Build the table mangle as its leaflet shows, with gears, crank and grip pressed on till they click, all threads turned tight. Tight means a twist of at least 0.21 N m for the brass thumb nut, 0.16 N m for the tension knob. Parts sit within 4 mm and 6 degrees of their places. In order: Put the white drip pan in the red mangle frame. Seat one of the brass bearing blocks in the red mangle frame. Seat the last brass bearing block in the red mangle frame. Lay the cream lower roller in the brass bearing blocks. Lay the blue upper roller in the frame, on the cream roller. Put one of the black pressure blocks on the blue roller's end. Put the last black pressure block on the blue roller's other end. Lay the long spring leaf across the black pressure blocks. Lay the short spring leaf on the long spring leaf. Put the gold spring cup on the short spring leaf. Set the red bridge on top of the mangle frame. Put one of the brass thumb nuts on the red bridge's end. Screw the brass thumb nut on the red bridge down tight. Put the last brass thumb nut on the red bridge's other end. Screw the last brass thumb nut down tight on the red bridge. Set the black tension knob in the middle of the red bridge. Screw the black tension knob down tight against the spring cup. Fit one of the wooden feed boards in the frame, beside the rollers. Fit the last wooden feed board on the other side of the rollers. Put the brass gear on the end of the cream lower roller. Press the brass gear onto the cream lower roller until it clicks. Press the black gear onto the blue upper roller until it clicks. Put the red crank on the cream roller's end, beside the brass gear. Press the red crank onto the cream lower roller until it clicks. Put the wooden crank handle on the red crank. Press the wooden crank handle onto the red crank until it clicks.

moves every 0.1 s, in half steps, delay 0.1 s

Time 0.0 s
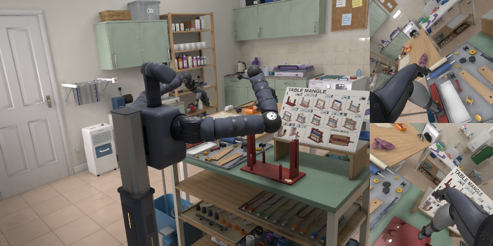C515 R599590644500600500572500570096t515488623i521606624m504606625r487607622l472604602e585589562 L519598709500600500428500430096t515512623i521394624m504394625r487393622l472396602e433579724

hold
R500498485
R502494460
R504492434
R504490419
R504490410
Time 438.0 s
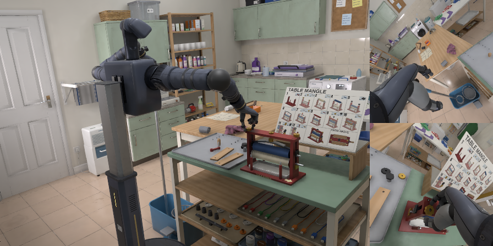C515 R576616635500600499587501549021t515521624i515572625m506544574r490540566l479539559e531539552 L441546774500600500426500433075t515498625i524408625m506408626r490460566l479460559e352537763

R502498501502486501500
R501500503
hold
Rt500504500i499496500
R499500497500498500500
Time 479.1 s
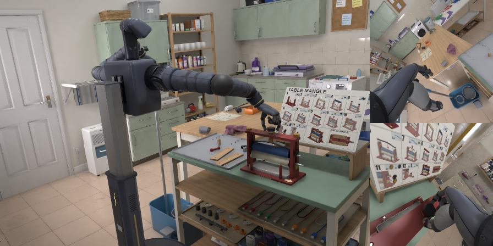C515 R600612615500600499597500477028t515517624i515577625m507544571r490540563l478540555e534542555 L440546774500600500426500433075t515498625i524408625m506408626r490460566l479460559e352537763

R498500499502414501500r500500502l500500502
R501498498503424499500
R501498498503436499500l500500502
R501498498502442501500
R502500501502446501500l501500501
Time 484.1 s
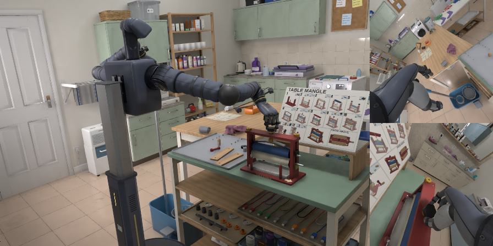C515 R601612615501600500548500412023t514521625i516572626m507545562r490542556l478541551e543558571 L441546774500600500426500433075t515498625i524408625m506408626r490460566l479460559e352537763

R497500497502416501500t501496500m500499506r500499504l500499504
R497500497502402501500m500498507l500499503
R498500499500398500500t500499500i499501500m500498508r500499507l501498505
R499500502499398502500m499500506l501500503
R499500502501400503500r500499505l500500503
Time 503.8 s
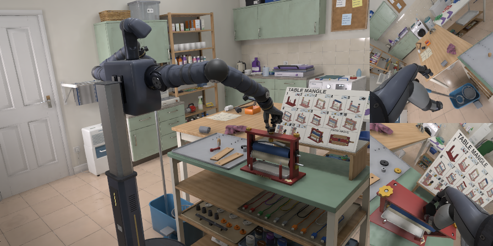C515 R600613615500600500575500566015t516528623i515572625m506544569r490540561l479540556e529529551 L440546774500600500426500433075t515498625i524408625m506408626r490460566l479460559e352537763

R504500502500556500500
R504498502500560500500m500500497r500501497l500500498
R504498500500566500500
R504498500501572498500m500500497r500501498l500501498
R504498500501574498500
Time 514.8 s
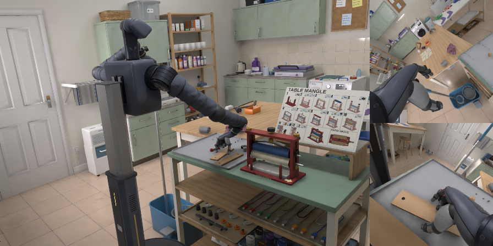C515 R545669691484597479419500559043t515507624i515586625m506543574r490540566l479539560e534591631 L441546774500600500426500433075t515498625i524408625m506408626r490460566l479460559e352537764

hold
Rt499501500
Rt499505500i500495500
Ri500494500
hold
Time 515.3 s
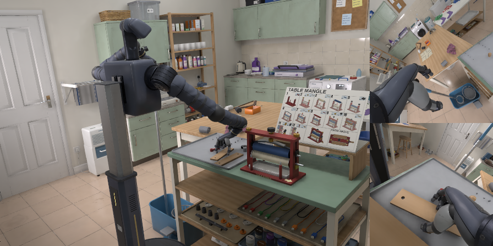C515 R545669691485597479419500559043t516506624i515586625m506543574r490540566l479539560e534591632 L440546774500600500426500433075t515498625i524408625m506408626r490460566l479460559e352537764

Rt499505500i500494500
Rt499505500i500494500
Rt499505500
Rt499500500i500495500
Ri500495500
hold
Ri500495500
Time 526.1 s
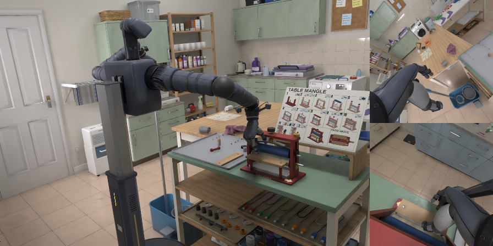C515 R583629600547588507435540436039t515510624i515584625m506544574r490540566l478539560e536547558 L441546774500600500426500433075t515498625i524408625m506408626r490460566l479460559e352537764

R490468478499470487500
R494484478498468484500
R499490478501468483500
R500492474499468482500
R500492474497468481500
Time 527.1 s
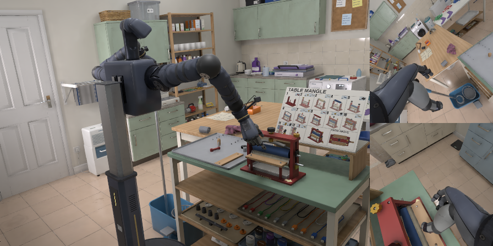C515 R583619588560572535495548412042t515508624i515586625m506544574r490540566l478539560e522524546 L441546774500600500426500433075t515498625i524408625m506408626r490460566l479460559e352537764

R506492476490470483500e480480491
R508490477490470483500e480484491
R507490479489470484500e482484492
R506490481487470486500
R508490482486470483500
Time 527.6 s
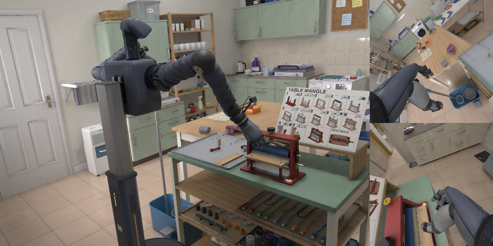C515 R585617583559567546527537411042t515508624i515586625m506544574r490540566l478539560e517518544 L441546774500600500426500433075t515498625i524408625m506408626r490460566l479460559e352537764

R508488482486470483500
R507488483487470486500
R508488486487470486500e495486502
R507488488485470485500
R507486490482470486500
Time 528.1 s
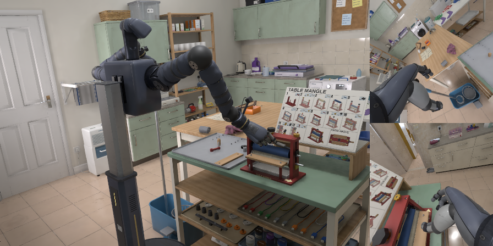C515 R587614578554565553556520419042t515508624i515586625m506544574r490540566l478539560e514515543 L441546774500600500426500433075t515498625i524408625m506408626r490460566l479460559e352537763

R508484491482470486500
R507486490484472487500
R505486493484472487500
R506484496482470486500
R507484499481470488500
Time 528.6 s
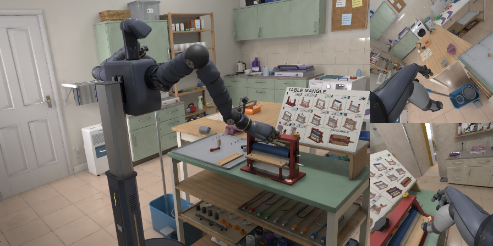C515 R588610576547567557577499436042t515508624i515586625m506544574r490540566l478539560e511513542 L441546774500600500426500433075t515498625i524408625m506408626r490460566l479460559e352537764

R507482499481470488500e481502489
R506482502482470490500
R505482504482472490500
R504482506481472489500
R505482509481470489500
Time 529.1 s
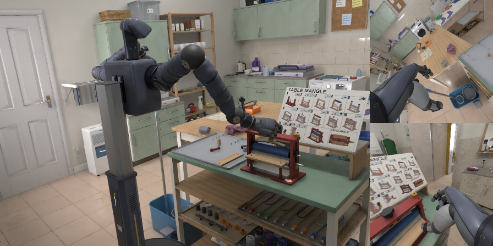C515 R590605577539573557590482462042t515508624i515586625m506544574r490540566l478539560e507513540 L441546774500600500426500433075t515498625i524408625m506408626r490460566l479460559e352537764

R503480512481470489500
R502480516480472491500
R502478520480472491500
R501476524480470491500
R499476528479470493500
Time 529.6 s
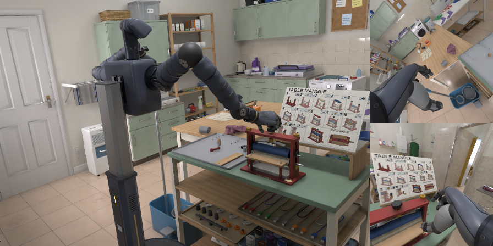C515 R590600581531580551595469492042t515508624i515586625m506544574r490540566l478539560e505511540 L441546774500600500426500433075t515498625i524408625m506408626r490460566l479460559e352537763

R500480526483476495500
R500490515
R500496504498496499500
hold
hold
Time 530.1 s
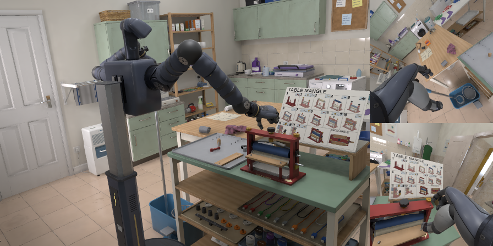C515 R590597585526584547593465509042t515508624i515586625m506544574r490540566l478539560e504509541 L441546774500600500426500433075t515498625i524408625m506408626r490460566l479460559e352537763

R497488518492488499500
R492478538485476496500
R492470555480472496500
R489468567479472498500
R486464579477472497500
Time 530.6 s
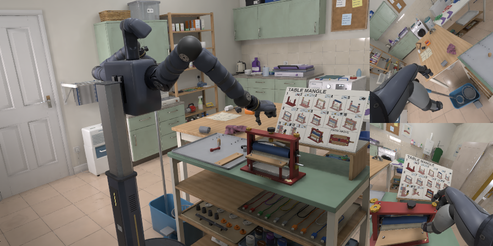C515 R588592593521589541589465528042t515508624i515586625m506544574r490540566l478539560e504506542 L441546774500600500426500433075t515498625i524408625m506408626r490460566l479460559e352537763

R483464591477472497500
R481464601480476500500
R477466605482480501500e507540483
R476466607485484500500e516564478
R475466604487486499500e533562490
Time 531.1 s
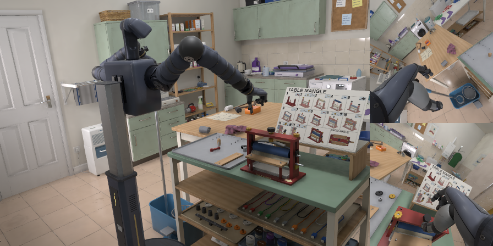C515 R582583619515595527580472554042t515508624i515586625m506544574r490540566l478539560e506506543 L441546774500600500426500433075t515498625i524408625m506408626r490460566l479460559e352537763

R473468604489490500500e550554506
R475470604494492499500
R477474595496494500500
R479482574499498502500
R486508522512506507500
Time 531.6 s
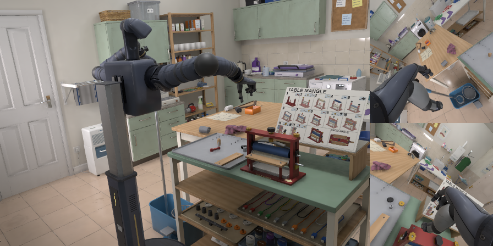C515 R575575645513597521575477562042t515508624i515586625m506544574r490540566l478539560e519522545 L441546774500600500426500433075t515498625i524408625m506408626r490460566l479460559e352537764

R493532471523514512500
R491544446528518516500
R486548452526518520500
R486550468521520522500
R488552482517524522500
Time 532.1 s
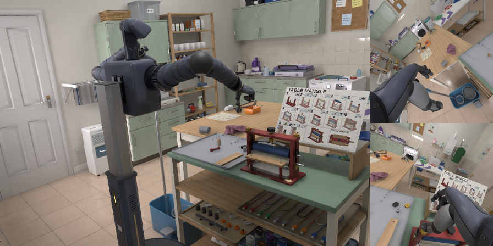C515 R572584639504592539586477546042t515508624i515586625m506544574r490540566l478539560e515520542 L440546774500600500426500433075t515498625i524408625m506408626r490460566l479460559e352537764

R485552494512526523500
R482550501508526523500
R481548505505528524500
R478548510501530522500
R480546517499530522500
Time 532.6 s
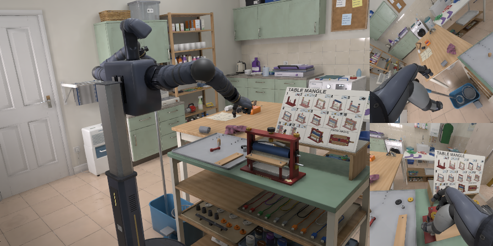C515 R567598638495588547598494521042t515508624i515586625m506544574r490540566l478539560e516527541 L441546774500600500426500433075t515498625i524408625m506408626r490460566l479460559e352537764

R480546522498530521500
R480546526496530520500
R479548528493530517500
R478548530491532516500
R479548534489532515500
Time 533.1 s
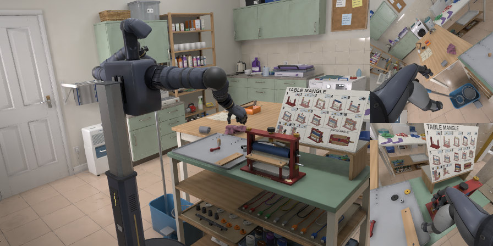C515 R561611645493589546599512492042t515508624i515586625m506544574r490540566l478539560e527536548 L441546774500600500426500433075t515498625i524408625m506408626r490460566l479460559e352537764

R480550537488532512500
R480552537487534510500
R479556539488534508500e552562586
R481558540486532507500e547560594
R483560540485532504500
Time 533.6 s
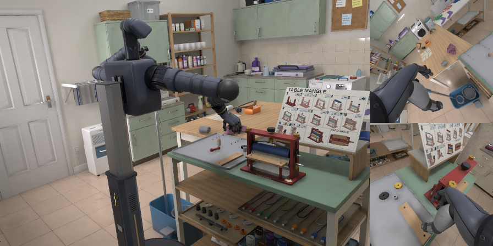C515 R556625654497592538590519461042t515508624i515586625m506544574r490540566l478539560e542552567 L441546774500600500426500433075t515498625i524408625m506408626r490460566l479460559e352537764

R481566540485534500500
R482574538483532493500
R485578535484530491500
R488578528488526488500e495560587
R490576518490522487500e495540578
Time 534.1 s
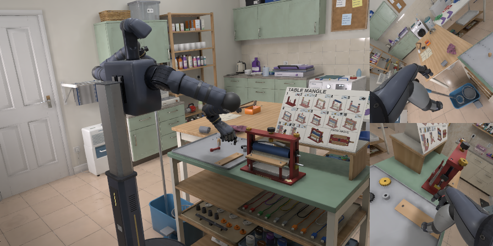C515 R552644664510597524575509434042t515508624i515586625m506544574r490540566l478539560e548571594 L441546774500600500426500433075t515498625i524408625m506408626r490460566l479460559e352537764

R494570508493516491500e498522566
R500558504496510494500e497514547
R501532503
R500510500501502498500
hold
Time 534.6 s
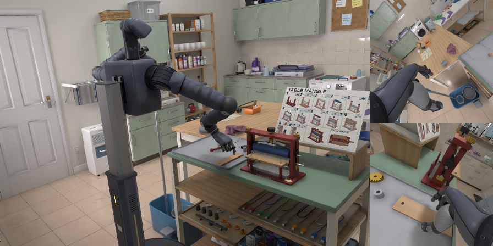C515 R552659666519597518567501426042t515508624i515586625m506544574r490540566l478539560e546578609 L441546774500600500426500433075t515498625i524408625m506408626r490460566l479460559e352537764

R498500499500500500500
R500502500
R502518501
R502534501498500499500
R500540500
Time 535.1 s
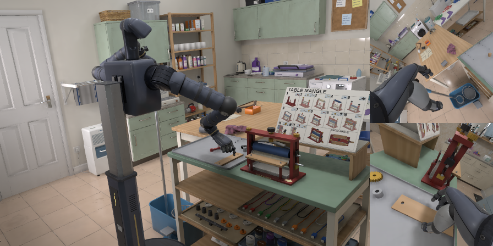C515 R552662666519597518567500426042t515508624i515586625m506544574r490540566l478539560e546578609 L441546774500600500426500433075t515498625i524408625m506408626r490460566l479460559e352537764

R500538500
R498528499
R500520500
hold
R500504500
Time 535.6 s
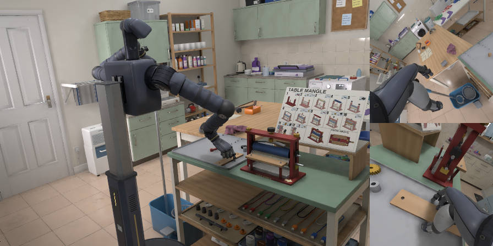C515 R552669666520597517567500426042t515507624i515586625m506544574r490540566l478539560e543582612 L441546774500600500426500433075t515498625i524408625m506408626r490460566l479460559e352537764

Rt500505500i500494500
hold
Rt500505500i500494500
Rt500505500i500495500
Rt500505500i500495500
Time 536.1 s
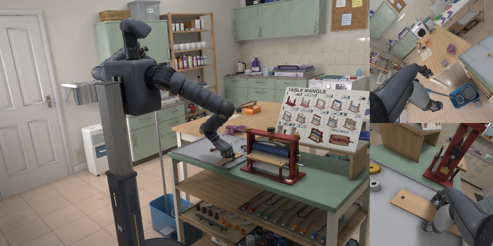C515 R552669666519597518567500426038t515509624i515580625m506544574r490540566l478539560e543583612 L440546774500600500426500433075t515498625i524408625m506408626r490460566l479460559e352537763

Rt499500500i500495500
Ri500495500
Ri500495500
Ri500495500
hold
R498504499499500502500t500505500i501496500
Rt500514499i501488498m500500498r500500498l501501498
Rt501523497i503480495m500500497r500500497
Rt501524496i503477494m500500497l501500497
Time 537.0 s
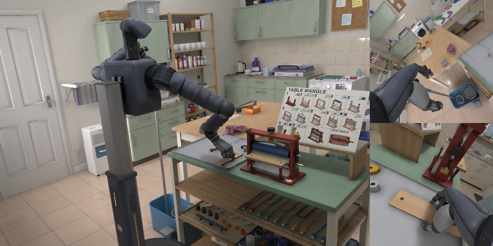C515 R552669666519597517567500426033t516511624i515575625m506544574r490540566l479539559e543582612 L440546774500600500426500433075t515498625i524408625m506408626r490460566l479460559e352537764

Rt501525496i503477494m500500497r500500497l500500497
Ri502477494m500500497r500500497
Rm500500497r500500497l500500498
Rm500500497r500500497l501501498
hold
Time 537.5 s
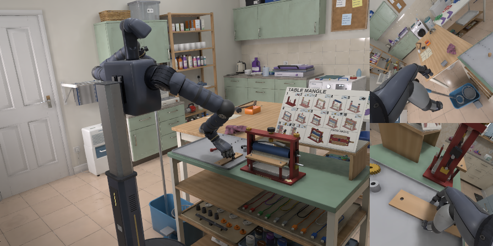C515 R552669666519597517567500426031t516512624i515573625m506544569r490540561l479539555e543582612 L440546774500600500426500433075t515498625i524408625m506408626r490460566l479460559e352537764

R498496499m500500497r500501497l500501498
R500482500
R502462501m500500497l500500498
R500442500m500501498r499501498l500501498e521464496
R504426495501494503500e530442485
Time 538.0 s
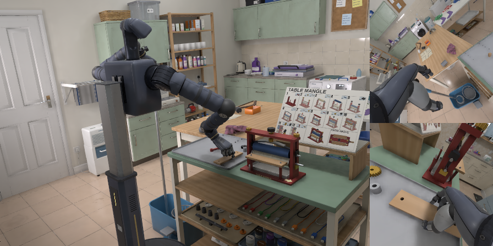C515 R552665666519597517567500426031t515512624i515573625m506544564r490541557l479541552e545581611 L441546774500600500426500433075t515498625i524408625m506408626r490460566l479460559e352537764

R514416487503484508500
R523414477505474513500
R532412472504470515500
R536410467504470517500
R536406467504470517500
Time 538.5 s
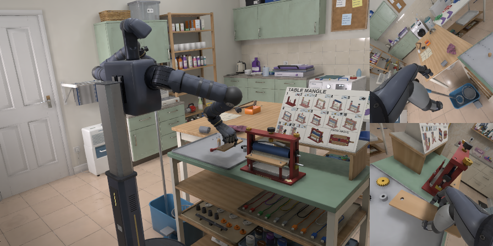C515 R556643662508597522578508438032t515512624i515573625m506545563r490542556l478542551e551563597 L441546774500600500426500433075t515498625i524408625m506408626r490460566l479460559e352537764

R533404469504470517500
R527404468504470517500
R519408465506472518500
R510412461508472517500
R502418455510470517500
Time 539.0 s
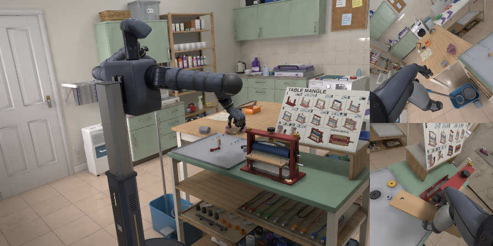C515 R563618653485596525589524462032t515512624i515573625m506545563r490542556l478542551e546546573 L441546774500600500426500433075t515498625i524408625m506408626r490460566l479460559e352537764

R493424451510470517500
R485432450511474516500
R479440452510478511500
R478450456509482508500
R480458461506486507500
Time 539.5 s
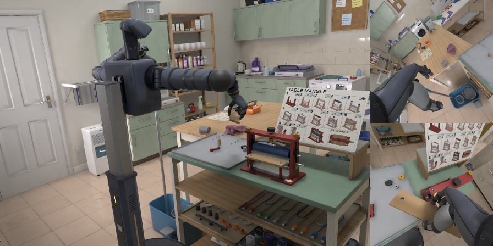C515 R560598640466590528591539488032t515512624i515573625m506545563r490542556l478542551e531539552 L441546774500600500426500433075t515498625i524408625m506408626r490460566l479460559e352537764

R484470471502492505500
hold
hold
hold
R500500500
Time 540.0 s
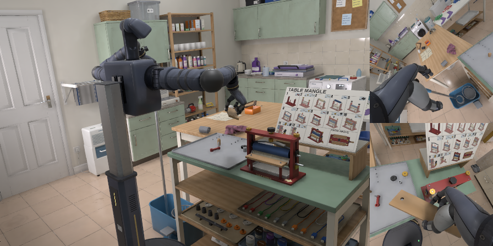C515 R556592634461588528591542495032t515512624i515573625m506545563r490542556l478542551e524537546 L441546774500600500426500433075t515498625i524408625m506408626r490460566l479460559e352537764

hold
B500500503
B500500509
B500500517
B500500525
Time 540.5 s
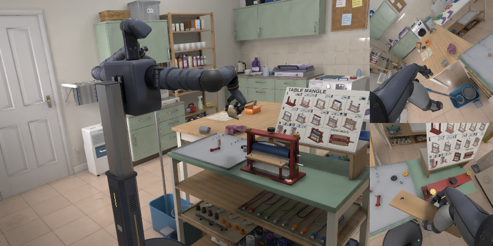C515 R556592636461588527591542496032t515512624i515573625m506545563r490542556l478542551e525537547 L439546774500600500427500432075t515498625i524408625m506408626r490460566l479460559e351537763

R500500504 B500500531
L497500501 B500500537
L496500500 B500500543
B500500549
B500500554
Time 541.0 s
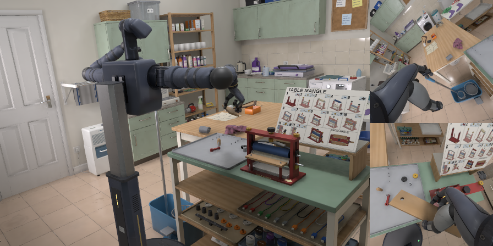C515 R556592653457588522590542507032t515512624i515573625m506545563r490542556l478542551e536537561 L423546775500600500436500423075t515498625i524408625m506408626r490460566l479460559e336537753

B501500559
R499498502500498500500 B501500564
B500500569
B500500572
B501500575
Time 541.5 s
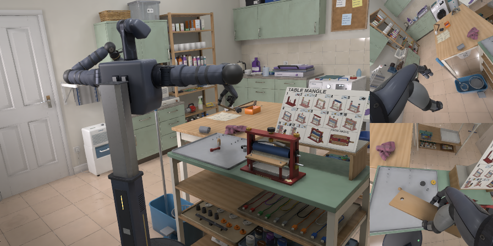C515 R550592683453588512586542528032t515512624i515573625m506545563r490542556l478542551e552537589 L392546772500600500455500411075t515498625i524408625m506408626r490460566l479460559e313537730

B501500579
L498500499 B500500582
B500500583
B501500584
B501500585
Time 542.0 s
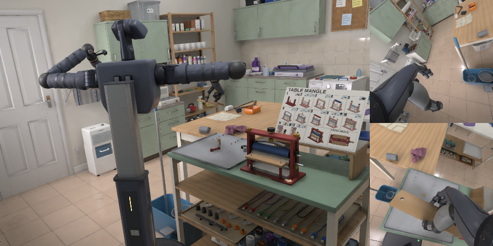C515 R532592718452588497574542552032t515512624i515573625m506545563r490542556l478542551e561538629 L355546757500600500483500401075t515498625i524408625m506408626r490460566l479460559e292537693

Rt503525496r500501500 B500500586
R498500499 B500500585
B501500584
B501500582
B500500580
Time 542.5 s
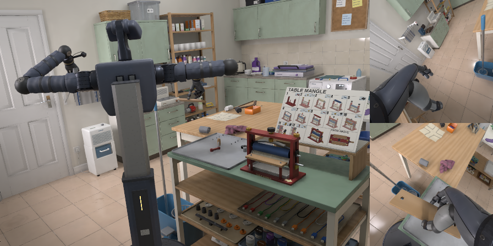C515 R502592749455588482554542573032t516512624i515573625m506545563r490542556l478542551e558538673 L322546729500600500515500401075t515498625i524408625m506408626r490460566l479460559e282537650

B500500578
B501500574
B501500571
B500500567
Rt500525496 B500500562
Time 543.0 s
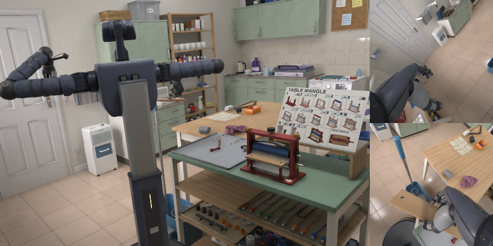C515 R468592767462588470531542585031t517512624i515573625m506545563r490543556l478542551e543538710 L301546697500600500542500409075t515498625i524408625m506408626r490460566l479460559e285537609

R503498499 B500500556
L502498501 B500500551
B500500546
R502500501 B501499540
B501499533
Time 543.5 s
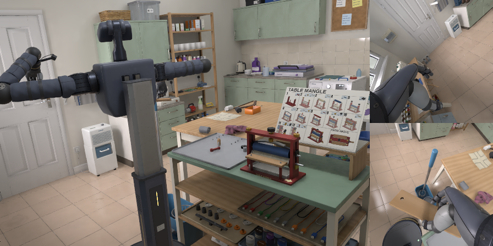C515 R441592773469588463513542590031t515513624i515573625m506545563r490543556l478542551e527537734 L292546671500600500560500420075t515498625i524408625m506408626r490460566l479460559e295537582

B500499527
B500499520
L502500501 B500499513
R504500500500502500500 B500499506
B498499501
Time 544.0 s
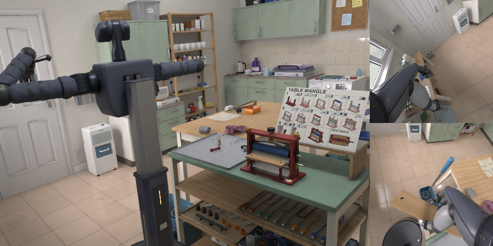C515 R429592775473588461505542591031t515513624i515573625m506545563r490543556l478542551e517537743 L290546659500600500567500426075t515498625i524408625m506408626r490460566l479460559e301537570

B492499499
B484499499
R502496494 B475500496
B468500493
B461500493
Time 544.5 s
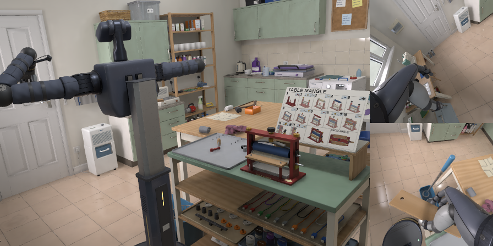C515 R431592771473588460504543590031t515513624i515574625m506545563r490543556l478542551e521537739 L293547653500600499568499427075t515498625i524408625m506408626r490460566l479460559e306537564

B455500495
B448500494
B443501494
B439501494
B435501495
